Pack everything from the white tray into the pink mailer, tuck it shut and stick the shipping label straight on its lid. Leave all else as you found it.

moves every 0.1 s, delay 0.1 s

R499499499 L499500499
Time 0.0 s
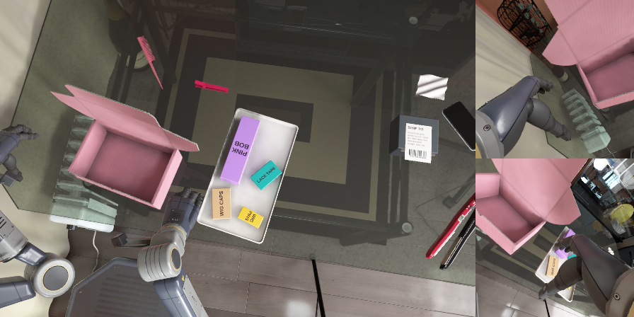C574 R463747282500600500516500599096t515488623i521606624m504606625r487607622l472604602e487746204 L361741321500600500483500401096t515512623i521394624m504394625r487393622l472396602e388736246

Le492507502
L499499500e480517506
Le473522508
L498500499e471521508
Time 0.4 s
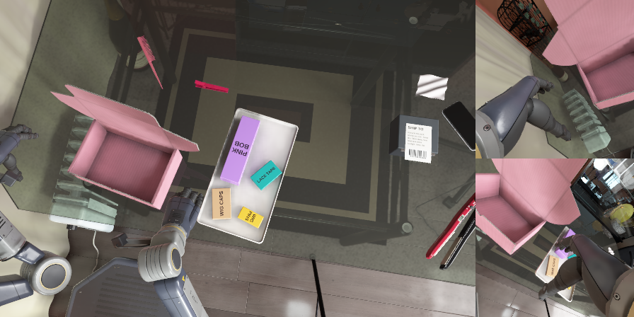C574 R463747282500600500517500599096t515488623i521606624m504606625r487607622l472604602e487746204 L361740321499600500484500401096t515512623i521394624m504394625r487393622l472396602e381742248

Le471519507
Le472516507
Le472514507
Le473512507
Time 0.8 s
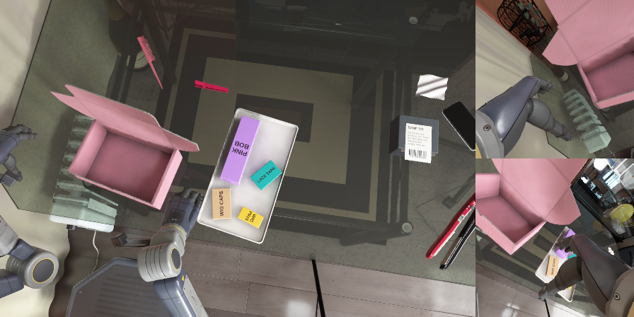C574 R463747282500600500517500599096t515488623i521606624m504606625r487607622l472604602e487746204 L361740321500600500483500401096t515512623i521394624m504394625r487393622l472396602e368749252

Le474510507
Le481506505
hold
hold
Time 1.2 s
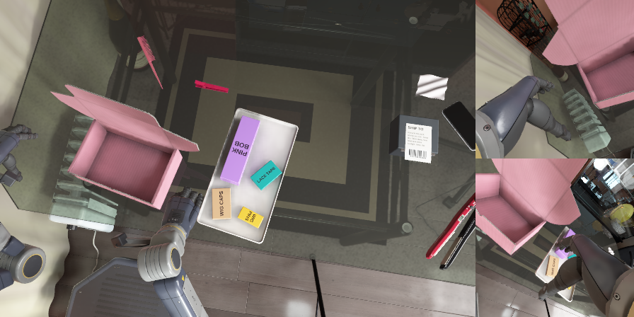C574 R463747282500600500516500599096t515488623i521606624m504606625r487607622l472604602e487746204 L361741321500600500483500401096t515512623i521394624m504394625r487393622l472396602e361752254

hold
B500493504
B500479510
B500466516
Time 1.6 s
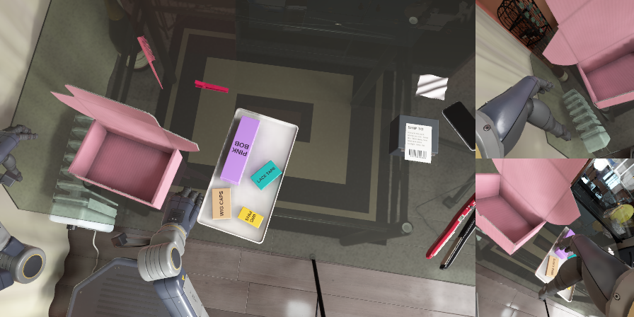C574 R464746283500600500515500599096t515488623i521606624m504606625r487607622l472604602e490746205 L362741320501600500485500401096t515512623i521394624m504394625r487393622l472396602e364752253

B500461519
B500465516
B500479510
hold
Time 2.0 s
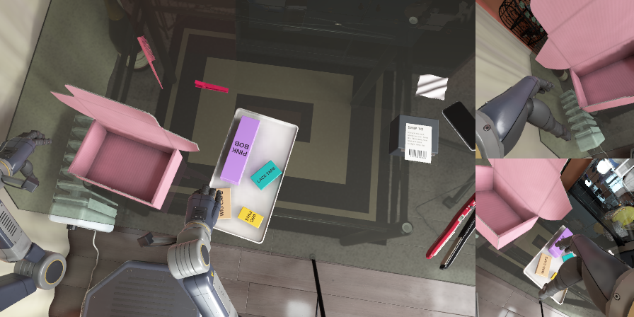C574 R477747284499600500511500599096t515488623i521606624m504606625r487607622l472604602e504746208 L374740316499600500489500401096t515512623i521394624m504394625r487393622l472396602e375752249

hold
hold
hold
hold
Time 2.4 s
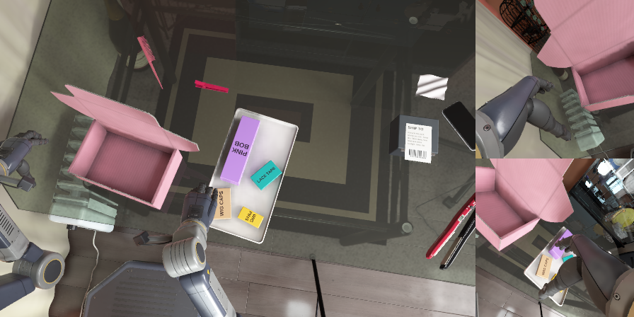C574 R474746284500600500510500599096t515488623i521606624m504606625r487607622l472604602e503746208 L370741317500600500490500401096t515512623i521394624m504394625r487393622l472396602e374752250

hold
hold
hold
hold
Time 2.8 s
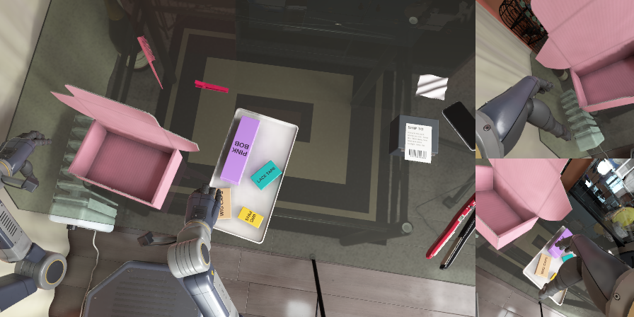C574 R475747284500600500511500599096t515488623i521606624m504606625r487607622l472604602e504746208 L371740317500600500489500401096t515512623i521394624m504394625r487393622l472396602e375752250

hold
R507502505503496500500t500503501i500499501m500499500r500498500l500498501 L496495502504503499500t500492501i500508501m500508500r500508500l500506503
R514506512505492499500t500510503i500495502m500497501 L492490506509506498500t500489501i500512501m500512500r500512500l500509505
R519509518507489499500t500505501i500498501m500498500r500498500 L488486509511508497500t500488501i500513501m500512500r500512500
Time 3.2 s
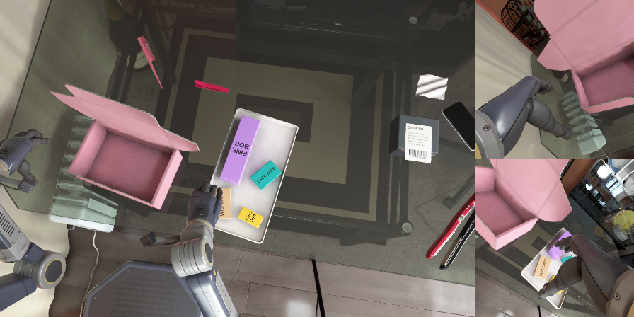C574 R478748287500600503505497600096t515491624i521604625m504605626r488605622l472603603e502747205 L370738318501600506485506401088t515505624i521402626m504401625r488400622l472401605e374752250

R522510523509486499500t500499500 L486485511513510497500t500488500i500511500m500512500r500512500l501506503
R524510524509485499500 L486484512514511497500t500488500i500511500m500512500r500512500l501509503
R524511524509485498500i500501500 L486485511513510497500t500488500i500511500m500512500r500512500l501510502
R522511524508484497500 L488487509511508497500t500488500i500511500m500512500r500512500l500510501
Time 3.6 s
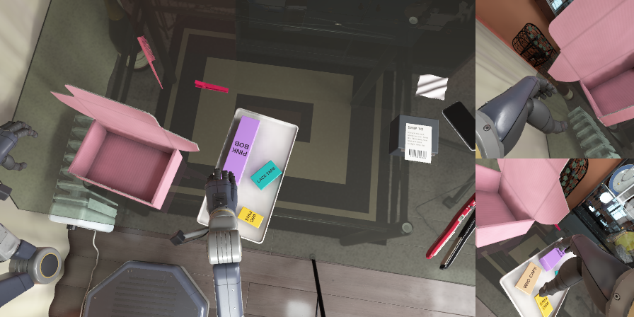C574 R488753298500599516482484597096t515491624i521602625m504604625r488604622l472602603e501748200 L364732324508597525471526408059t515491624i521417626m504416625r488416622l473412609e370752252

R518511524506483497500 L491490506509506498500t500489500i500511500m500512500r500511500l500512500
R514510524504483497500 L495494503505503499500t500492500i500505500m500505500r500505500l500510500
R511510523503483496500 Lt500498500i500504500m500504500r500504500l500505500
R508510522502483495500e517484520 Lt500498500l500502500
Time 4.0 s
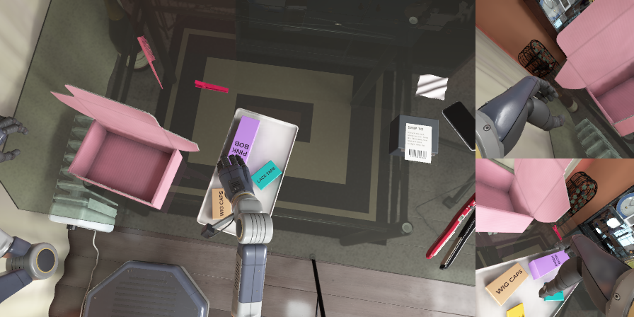C574 R495758309499598522457480588096t515490624i521603625m504604625r488604622l472602603e507743206 L362729327512594532466534412039t515480624i521426626m504426625r488425622l473424609e369752253

R506509521501483495500 Lt500496499i500505499m500503499
R504509521500483495500 Lt500498500i500501500m500501500
R503509521499483495500
R503508521500483495500
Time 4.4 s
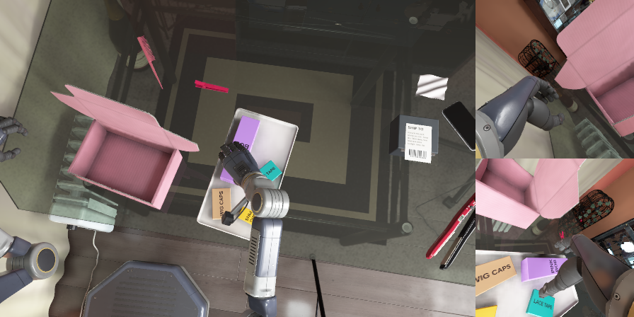C574 R498763319501598521434484574096t515490624i521603625m504604625r488604622l472602603e513736217 L362729327512594532466534412035t515478624i521429626m504428625r488427622l473425609e369752253

R502508520500483495500
R502509520499483494500
R503509521499483494500
R503508521500483495500
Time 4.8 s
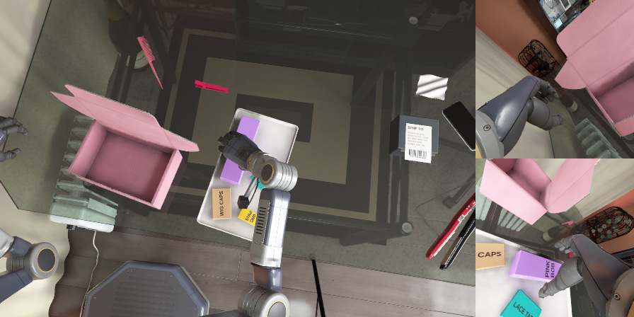C574 R500767329503598520416491554096t515490624i521603625m504604625r488604622l472602603e513729232 L362729327512594532466534412036t515478624i521428626m504428625r488427622l473425609e369752253

R503508520500484495500
R502507516500486495500
R501505512500489496500
R500502506
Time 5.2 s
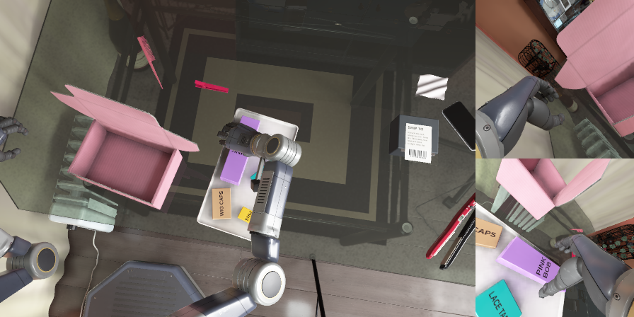C574 R501770336504598521406497534096t515490624i521603625m504604625r488604622l472602603e510722246 L362729327512594532466534412036t515478624i521428626m504428625r488427622l473425609e369752253

R500500501
R500499499500500500500
hold
hold
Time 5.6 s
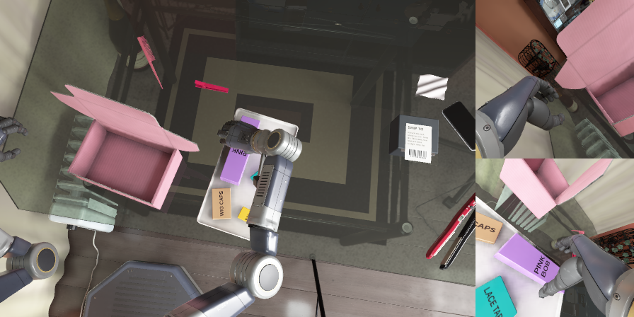C574 R501771337504598520406497533096t515490624i521603625m504604625r488604622l472602603e509721247 L362729327512594532466534412036t515478624i521428626m504428625r488427622l473425609e369752253

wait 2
R499499498
R499498498 L498499498
R499498498
hold
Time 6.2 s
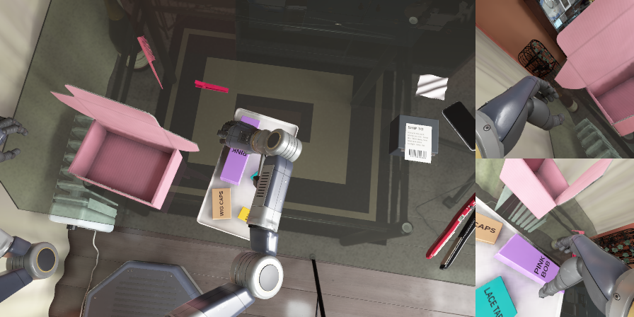C574 R501770337504598520406497533096t515490624i521603625m504604625r488604622l472602603e510721246 L362729327512594532466534412036t515478624i521428626m504428625r488427622l473425609e369752253

hold
R499510499t500506501i500495501m500496500r500496500l500499501
R498520499t500507501i500494501m500495500r500495500e496504502
R498524498i500495500m500495500r500495500e495505502
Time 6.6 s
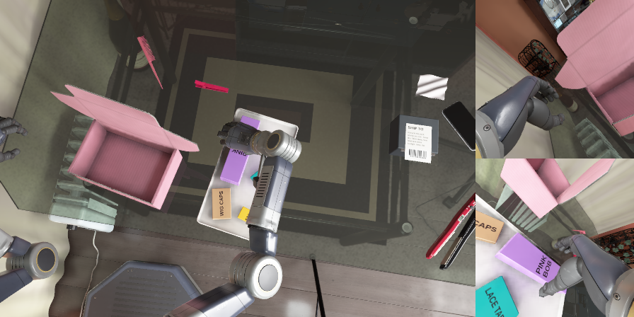C574 R501775337504598520406497533090t515495625i521599626m504601625r488601622l472602604e509723246 L362729327512594532466534412036t515478624i521428626m504428625r488427622l473425609e369752253

R498522499t500504500i500497500m500495500r500495500l500497501
R498519499t500503500i500497500m500495500r500495500l500497502
R499514499t500503500i500496500m500495500r500495500l500498501 L499500499
R500508499t500503500m500495500r500495500l500501500
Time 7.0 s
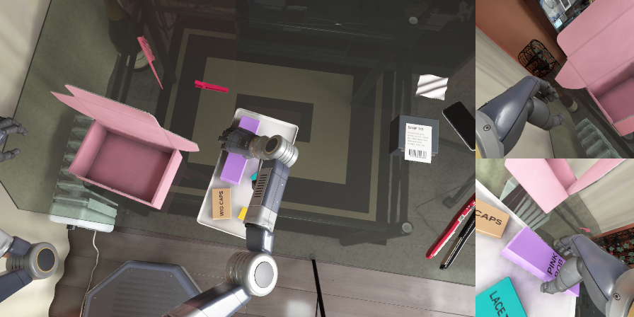C574 R501784337504598520406497533080t515500625i521594626m504595625r488595622l472599605e506725247 L362729327512594532466534412036t515478624i521428626m504428625r488427622l473425609e369752253

Rt500503500i500497500m500495500r500495500l500499500
Rt500503500i500497500m500495500r500495500l500498501
Rt500503500i500497500m500495500r500495500l501496502
Rt500503500i500497500m500495500r500495500l500495502
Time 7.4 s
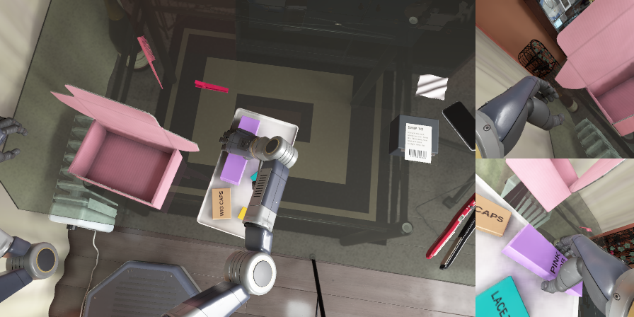C574 R501785337504598520406497533071t515503625i521590626m504589625r488588622l472596607e506725248 L362729327512594532466534412036t515478624i521428626m504428625r488427622l473425609e369752253

Rt500503500i500497500m500495500r500495500
Rt500503500i500497500m500495500r500495500l500496501
Rt500503500i500497500m500495500r500495500l500493501
Rt500503500i500497500m500495500r500495500l500493501
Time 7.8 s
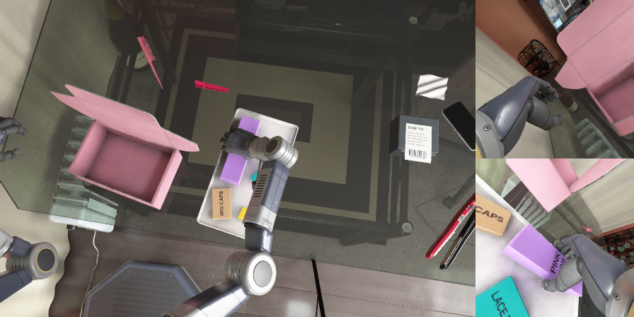C574 R501785337504598520406497533063t515507625i521587626m504583625r488582622l472589609e506725248 L362729327512594532466534412036t515478624i521428626m504428625r488427622l473425609e369752253

Rt500503500i500497500m500495500r500495500l500493501
Rt500499500i500496500m500495500r500495500l500495500
Ri500496500m500501500r500501500l500496500
Ri500496500m500501500l500496500
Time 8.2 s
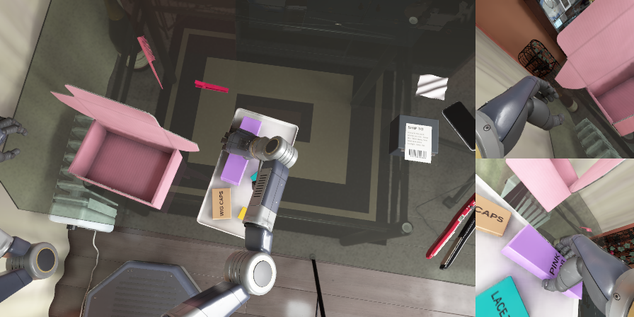C574 R501785337504598520406497533060t515506625i521582626m504579626r488579622l472581609e506725248 L362729327512594532466534412036t515478624i521428626m504428625r488427622l473425609e369752253

Rt500499500i500496500r500502500l500495500
Ri500495500
Ri500495500l500496500
Rt500501500i500499500m500499500l500499500
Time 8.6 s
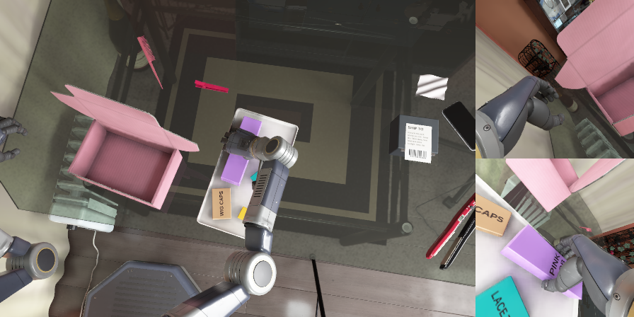C574 R501785337504598520406497533059t515505625i521578626m504580626r488581622l472576609e506725248 L362729327512594532466534412036t515478624i521428626m504428625r488427622l473425609e369752253

Rt500507500i500498499m500498499r500499500
Rt500512500i500496499m500497499
R499497499t500512499i500495499m500497499r500498500
R498488499t500512499i500492499m500496499
R498477498m500495499l500498500
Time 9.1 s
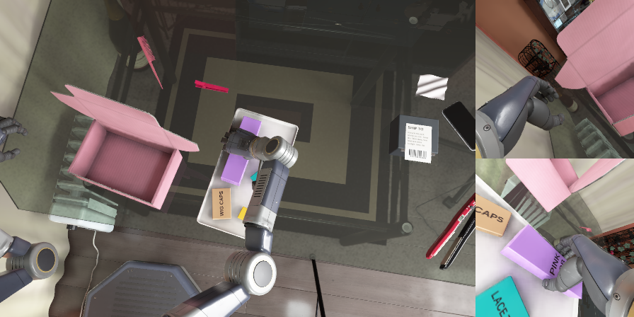C574 R501783337504598520406497533055t515508624i521578625m504579625r488579622l472576609e507725247 L362729327512594532466534412036t515478624i521428626m504428625r488427622l473425609e369752253

R497465494501502500500i500491499r500498500
R494458489501505501500m500495500e516496482
R488465479502509502500e516506468
R483476470503514503500e511518457
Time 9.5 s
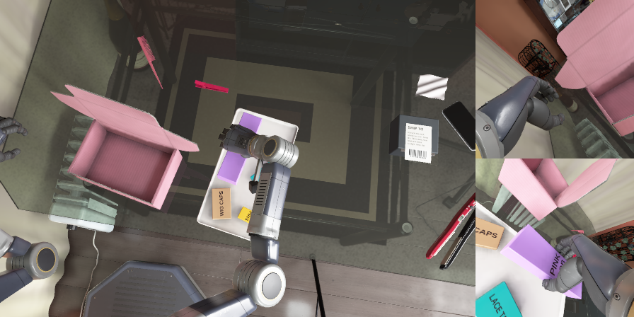C574 R498768332505597522409496540055t515507624i521577625m504577625r488578622l472574609e513725238 L362729327512594532466534412036t515478624i521428626m504428625r488427622l473425609e369752253

R479483465503516504500e505524452
R477485463503517504500
R477486463503517504500
R476486464504517504500t501513500i500493499m500497499r500498500
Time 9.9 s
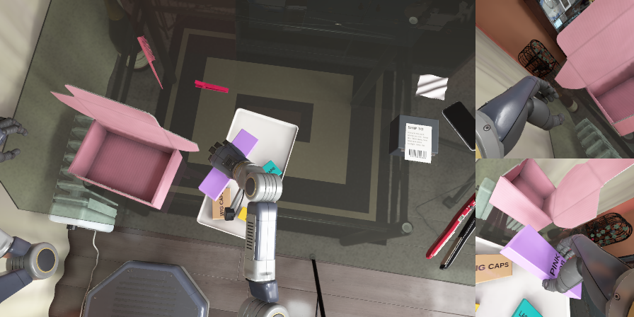C574 R489761316506597525423488562055t515507624i521577625m504577625r488578622l472574609e512736216 L362729327512594532466534412036t515478624i521428626m504428625r488427622l473425609e369752253

R475486468503518504500
R473487472502518504500
R471489477501517503500e481518481
R469490481501517503500e480516490
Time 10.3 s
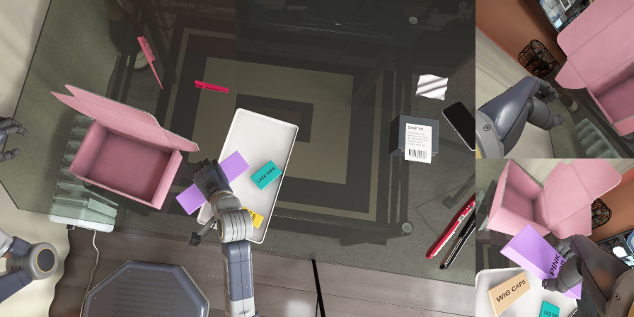C574 R478756304508596528443482580055t516507625i521577625m504577625r488578622l472574609e503746203 L362729327512594532466534412036t515478624i521428626m504428625r488427622l473425609e369752253

R467491488500518502500
R465493494499519501500
R463495501498518501500
R461497507498518501500
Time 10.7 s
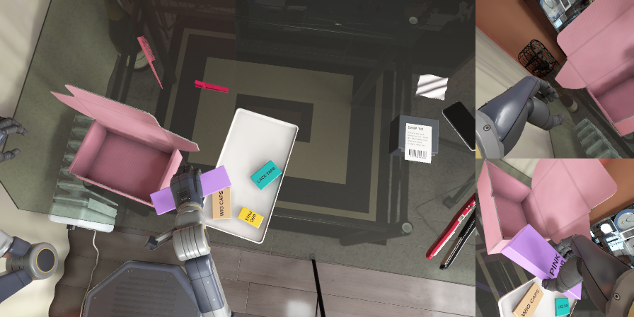C574 R463753302513596524468481593055t516507625i521577625m504577625r488577622l472574609e495752209 L362729327512594532466534412036t515478624i521428626m504428625r488427622l473425609e369752253

R460499513497518500500e502489558
R458499518496518500500e508474573
R457499522496518500500e492473576
R456499523496518500500e471479568
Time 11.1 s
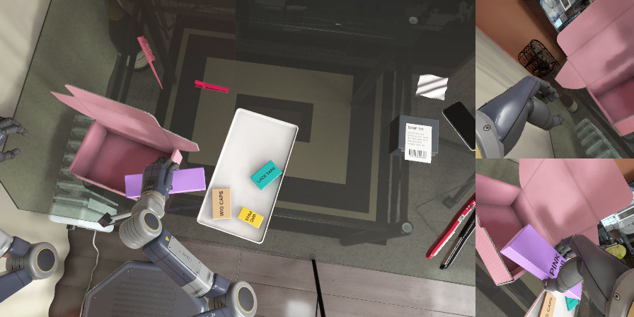C574 R446754309518597513495487599055t516507625i521577625m504577625r488577622l472574609e494745238 L362729327512594532466534412036t515478624i521428626m504428625r488427622l473425609e369752253

R455500523496517500500e460482560
R454500523496517500500e454481552
R455500522496517500500t499513499i499493499e450479544
R458500521496516500500
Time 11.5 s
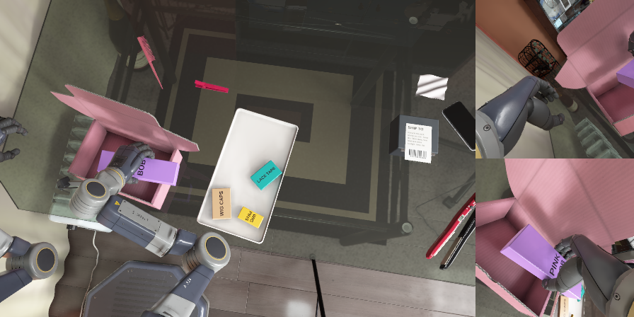C574 R427754320521598501522494597055t516507625i521577625m504577625r488578622l472574609e475736261 L362729327512594532466534412036t515478624i521428626m504428625r488427622l473425609e369752253

R466500516497512500500
R477499510498508500500
R488499505499505500500
hold
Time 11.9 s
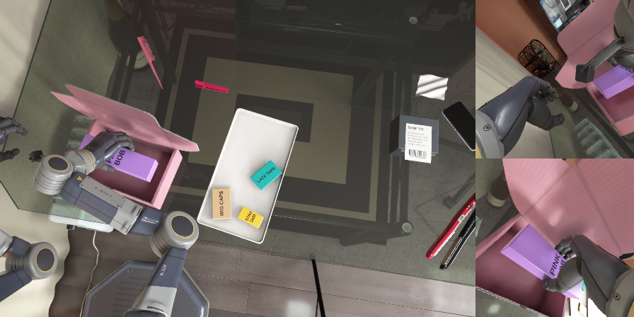C574 R415754325521598494536498593055t515507624i521577625m504577625r488578622l472574609e461730268 L362729327512594532466534412036t515478624i521428626m504428625r488427622l473425609e369752253

hold
hold
hold
R501499499
R502499500
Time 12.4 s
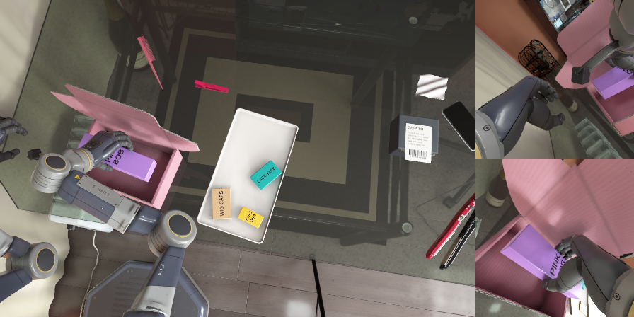C574 R416754325521598494536498593055t515507624i521577625m504577625r488578622l472574609e461730268 L362729327512594532466534412036t515478624i521428626m504428625r488427622l473425609e369752253

hold
hold
hold
R500508499
R501519500
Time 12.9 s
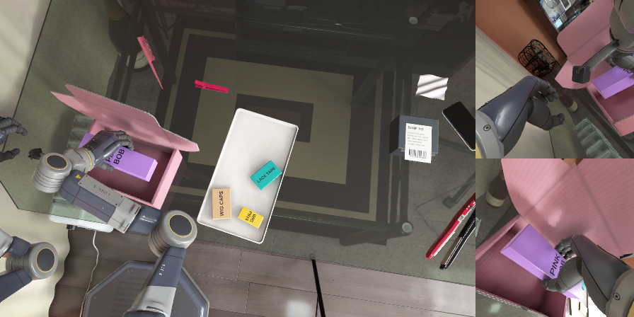C574 R416755326521598494536498593055t515507624i521577625m504577625r488578622l472574609e461731268 L362729327512594532466534412036t515478624i521428626m504428625r488427622l473425609e369752253

R501531500
R501539501
R501541501501500500500e503513490
R501538501e503510491
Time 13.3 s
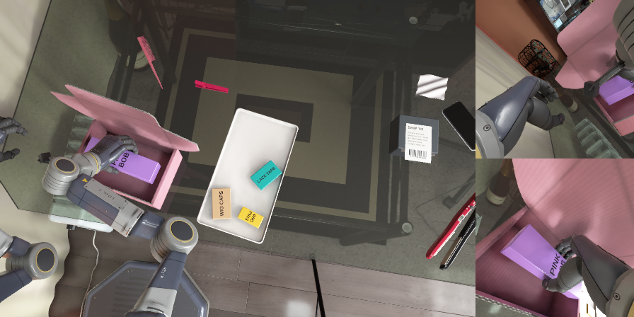C574 R416770326521598494536498593055t515507624i521577625m504577625r488578622l472574609e462737263 L362729327512594532466534412036t515478624i521428626m504428625r488427622l473425609e369752253

R501529500
R500520500
R500515499
R500511499
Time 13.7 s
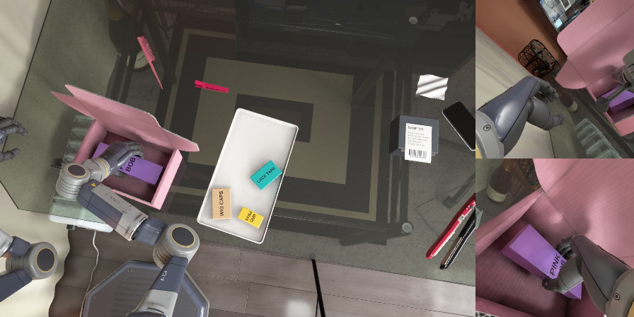C574 R416782327521598495536497593055t515507624i521577625m504577625r488578622l472574609e462740261 L362729327512594532466534412036t515478624i521428626m504428625r488427622l473425609e369752253

R500506499
hold
hold
hold
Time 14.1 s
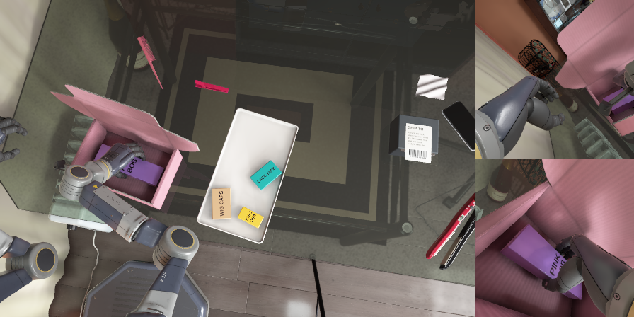C574 R416785327521598495536497593055t515507624i521577626m504577625r488578622l472574609e462741260 L362729327512594532466534412036t515478624i521428626m504428625r488427622l473425609e369752253

hold
Rt499509500i500495500
Rt500503500i500498500m500499500r500499500
Rt500499500i500501500m500501500r500501500l500501500
Rt500498500i500502500m500502500r500503500l500503500
Rt500497500i500503500m500504500r500504500l500504500
Rt500496500i500504500m500505500r500505500l500505500
Rt500490500i500515500m500514500r500515500l500515499
Rt500485499i500518500m500520500r500520500l500521496
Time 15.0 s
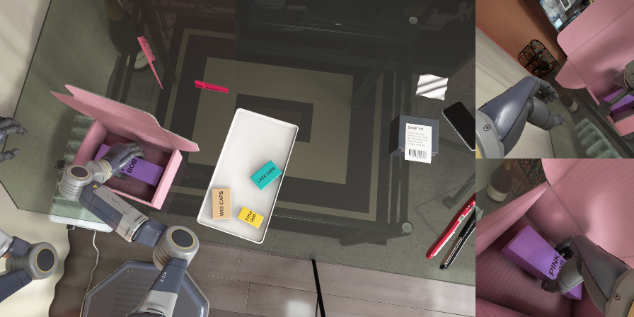C574 R416784327521598495536497593065t516502624i521582626m504583625r487583622l472579609e462741260 L362729327512594532466534412036t515478624i521428626m504428625r488427622l473425609e369752253

Rt500490499i500514500r500517499
Rt500497500i500508500l500509496
Ri500504500l500505498
hold
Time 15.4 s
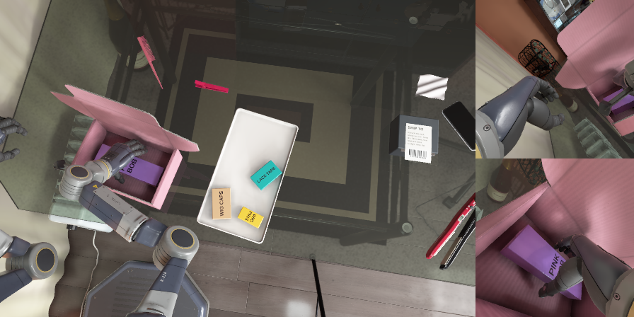C574 R416784327521598495536497593095t515491624i521601626m504601625r487602621l472598606e462741260 L362729327512594532466534412036t515478624i521428626m504428625r488427622l473425609e369752253

R500498499
R500489499
R500478499
R501465499
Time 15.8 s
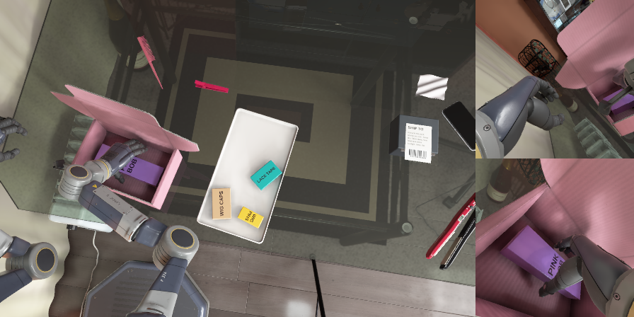C574 R416781327521598495536497593095t515492624i521601626m504601625r487602621l472601604e462740261 L362729327512594532466534412036t515478624i521428626m504428625r488427622l473425609e369752253

R502454498e503485513
R506451494501498501500e509486511
R513455487502494501500e518493503
R526470477503490501500e532506488
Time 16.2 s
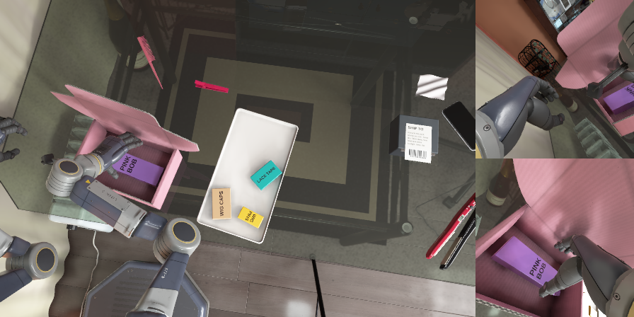C574 R418762325520598497533496594095t515492624i521601626m504601625r487602621l472602604e466735265 L362729327512594532466534412036t515478624i521428626m504428625r488427622l473425609e369752253

R537486469504487502500e544518470
R541495464505485502500e548525455
R541499463505484502500
R539500466504485502500e528532432
